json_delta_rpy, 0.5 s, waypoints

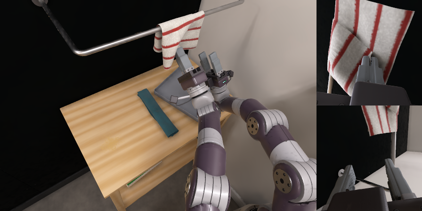R 593 -376 327, 60 17 78, -80 13 58, 53. L 607 -228 393, 85 1 53, 53 -10 -84, 2. Base. Camera 247 152 785, 45 -40 -80, -58 -81 8

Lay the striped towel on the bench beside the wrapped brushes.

{"right": {"position": {"x": 0.0, "y": 0.3, "z": 0.1}, "rotation": {"roll": 0.1, "pitch": 0.1, "yaw": -0.1}}, "left": {"position": {"x": -14.5, "y": 41.2, "z": 7.2}, "rotation": {"roll": -0.1, "pitch": 0.3, "yaw": -7.1}, "grip": 0.00}}
